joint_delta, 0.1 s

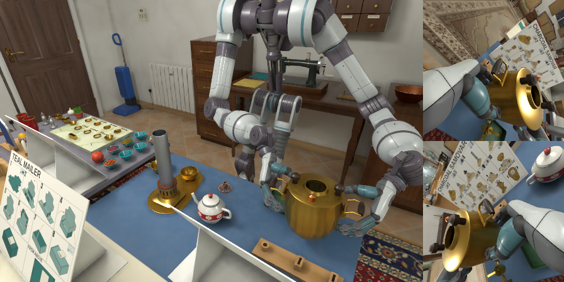R joints 38 0 -63 90 1 -46 129, 556 405 81, 7 95 -30, 83 -22 -52, 83, tips 19 13 153, 28 118 153, 4 116 154. L joints -2 36 28 92 89 -59 41, 534 543 84, 36 -88 -30, -72 -47 52, 85, tips 19 -14 153, 28 -120 153, 4 -118 154. Torso joints 530. Base. Camera 1222 633 662, -66 -57 -49, -64 77 -4

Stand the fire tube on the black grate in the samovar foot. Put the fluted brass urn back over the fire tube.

R507497492495518523491485t502502501i502487502m501492500 L507497494497519487485485t503498500i501515502m502509500 B500500500
